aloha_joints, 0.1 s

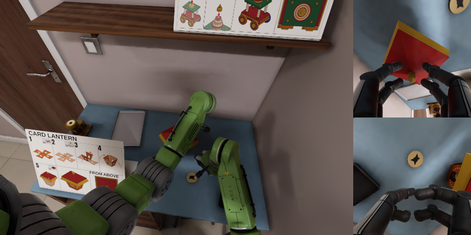R joints -17 -22 42 92 140 121 108, 444 -76 893, 21 10 -97, 64 74 22, 0, tips 0 0 147, 18 11 108, -18 11 108, -18 -11 108. L joints -25 28 17 63 109 137 126, 590 50 938, 12 29 -95, -93 37 -1, 35, tips 18 26 146, 18 -26 147, -18 -25 147, -18 26 147. Torso joints 776. Base. Camera 110 10 1618, 64 9 -77, 14 -99 0
[-0.430, 0.487, 0.291, 1.104, 1.910, 2.384, 2.194, 0.28, 0.018, 0.026, 0.146, 0.018, -0.026, 0.147, -0.018, -0.025, 0.147, -0.018, 0.026, 0.147, -0.301, -0.387, 0.726, 1.607, 2.449, 2.120, 1.878, 0.00, 0.000, 0.000, 0.147, 0.018, 0.011, 0.108, -0.018, 0.011, 0.108, -0.018, -0.011, 0.108, 0.776, 0.000, 0.000, 0.000]

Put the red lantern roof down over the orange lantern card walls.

[-0.431, 0.466, 0.358, 1.108, 1.831, 2.484, 2.112, 0.28, 0.018, 0.026, 0.146, 0.018, -0.026, 0.147, -0.018, -0.025, 0.147, -0.018, 0.025, 0.147, -0.301, -0.387, 0.726, 1.607, 2.448, 2.120, 1.878, 0.00, 0.000, 0.000, 0.147, 0.018, 0.011, 0.108, -0.018, 0.011, 0.109, -0.018, -0.011, 0.108, 0.776, 0.000, 0.000, 0.000]
